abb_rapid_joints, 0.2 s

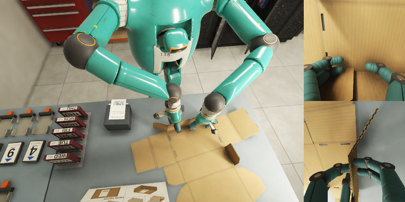R joints 102 47 -109 105 -93 49 79, 452 -94 61, 14 10 -98, -99 0 -14, 3, tips 0 -11 128, 12 5 129, -12 12 128. L joints 84 29 -85 79 -98 74 -22, 480 35 12, 1 1 -100, 0 -100 -1, 45, tips 0 32 130, 12 -30 131, -12 -31 131. Torso joints 484. Base. Camera 690 -252 717, -52 12 -85, 27 96 -3
T_ROB_R: MoveAbsJ [102.4,47.4,-108.6,105.1,-93.4,49.1,78.8], vmax, fine, tool0;
T_ROB_R: g_MoveTo 3.0;
T_ROB_R: Set_thumb [0.0,-11.2,128.3];
T_ROB_R: Set_index [11.5,5.4,129.4];
T_ROB_R: Set_middle [-11.5,12.4,127.7];
T_ROB_L: MoveAbsJ [83.8,29.3,-84.7,78.6,-97.7,74.2,-22.4], vmax, fine, tool0;
T_ROB_L: g_MoveTo 45.1;
T_ROB_L: Set_thumb [0.0,31.5,129.6];
T_ROB_L: Set_index [11.5,-30.4,130.6];
T_ROB_L: Set_middle [-11.5,-31.0,130.7];
Set_torso [484.0];
Set_base [0.0,0.0,0.0];

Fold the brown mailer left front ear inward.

T_ROB_R: MoveAbsJ [101.8,47.3,-108.9,104.7,-94.1,48.6,78.4], vmax, fine, tool0;
T_ROB_R: g_MoveTo 0.0;
T_ROB_R: Set_thumb [0.0,-3.5,125.2];
T_ROB_R: Set_index [11.5,-6.6,124.8];
T_ROB_R: Set_middle [-11.5,13.2,127.9];
T_ROB_L: MoveAbsJ [84.0,29.1,-84.8,79.2,-98.0,74.2,-21.3], vmax, fine, tool0;
T_ROB_L: g_MoveTo 43.8;
T_ROB_L: Set_thumb [0.0,30.8,129.4];
T_ROB_L: Set_index [11.5,-30.2,130.3];
T_ROB_L: Set_middle [-11.5,-29.6,130.4];
